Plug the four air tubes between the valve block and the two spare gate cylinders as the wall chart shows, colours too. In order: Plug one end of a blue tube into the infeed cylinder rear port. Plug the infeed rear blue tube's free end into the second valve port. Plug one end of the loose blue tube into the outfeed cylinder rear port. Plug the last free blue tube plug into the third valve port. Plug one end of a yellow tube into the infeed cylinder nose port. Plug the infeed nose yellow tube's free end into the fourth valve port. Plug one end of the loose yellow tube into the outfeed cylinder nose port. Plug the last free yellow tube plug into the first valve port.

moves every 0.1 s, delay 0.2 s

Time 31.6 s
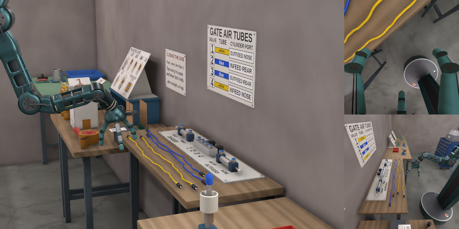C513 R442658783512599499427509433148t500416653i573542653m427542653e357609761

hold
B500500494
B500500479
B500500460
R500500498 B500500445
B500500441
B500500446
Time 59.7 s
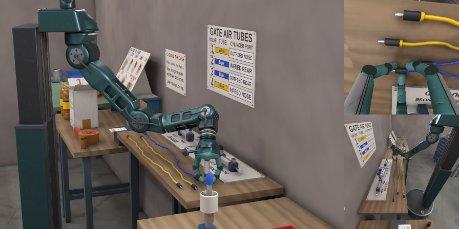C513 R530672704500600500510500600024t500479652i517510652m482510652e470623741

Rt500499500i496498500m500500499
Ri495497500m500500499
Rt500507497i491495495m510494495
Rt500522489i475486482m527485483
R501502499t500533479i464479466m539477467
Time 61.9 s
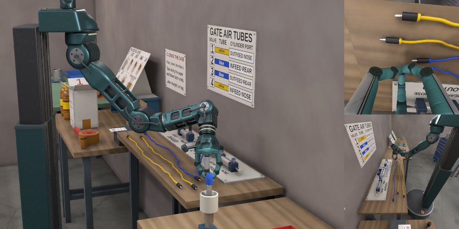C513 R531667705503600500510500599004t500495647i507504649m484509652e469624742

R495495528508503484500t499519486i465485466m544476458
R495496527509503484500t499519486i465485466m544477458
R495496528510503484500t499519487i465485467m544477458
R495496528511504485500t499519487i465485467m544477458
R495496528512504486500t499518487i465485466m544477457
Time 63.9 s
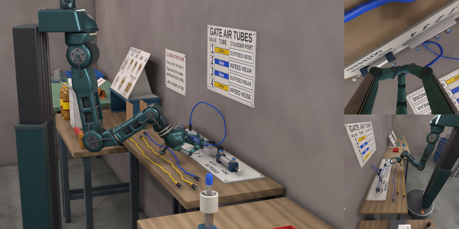C513 R524655761581538544509417555004t500495647i507504649m484509652e421647757

R497497525517505498500t499516489i464487467m545477454
R497497525518505499500t499515490i464487467m545477454
R497497525518505499500t498515490i464488467m545477454
R496497525518505500500t498515490i464488467m545477454
R497497525518504501500t498515490i464488467m545477454
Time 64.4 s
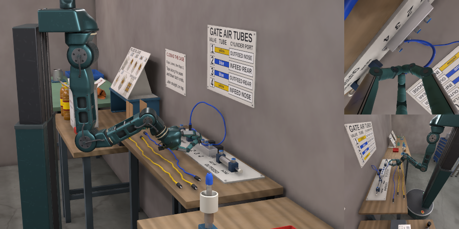C513 R523653774587520545508404526004t500495647i507504649m484509652e413648759

R497497525518504501500t498515490i464488467m545477453
R497497525518504502500t498515491i464488468m545477454
R497496525518504503500t498514491i464488468m545477454
R497496524518504503500t498514491i464488467m545477454
R497497524517504503500t498514491i463488467m546477453
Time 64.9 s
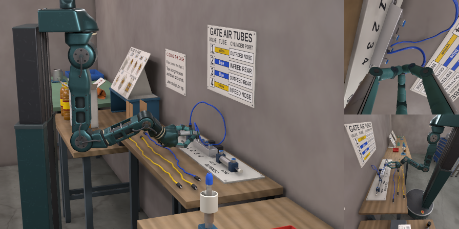C513 R522651787591507541510401493004t500495647i507504649m484509652e408647758

R497497523517503504500t498514491i463489467m545477453
R498496521515503504500t498514491i463489467m545477453
R498497518513502504500t498514491i463489467m545477453
R499497514510501503500t498513492i463489468m545477453
R499498509507501502500t498513492i463489468m545477453
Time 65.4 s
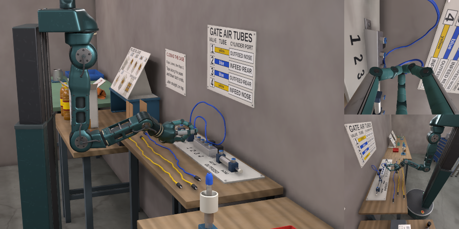C513 R520649799593501536515408463004t500495648i507504649m484509652e406647757

Rt498513492i463489468m545477453
Rt498513492i463489468m545477453
Rt498513492i463490467m545477452
Rt498513492i463490467m546477452
Rt498512493i463490468m546477453
Rt498512493i463490468m546477453
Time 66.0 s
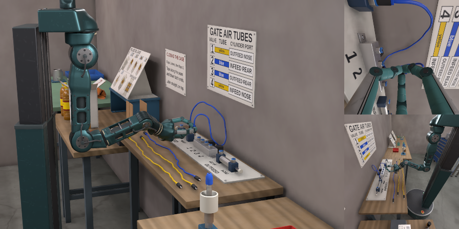C513 R520648803594500534517413453004t500495648i507504649m484509652e407647757

Rt498512493i463490468m546477452
Rt498512493i463490468m546477452
R504500502501500501500t498512493i463490468m546477452
R508500504502500502500t498512493i463490468m546477452
R512500505503500503500t498512493i463491468m546477452
R515501506504500503500t498511493i463491468m546477452
R516502506504500503500t498511493i463491468m546478451
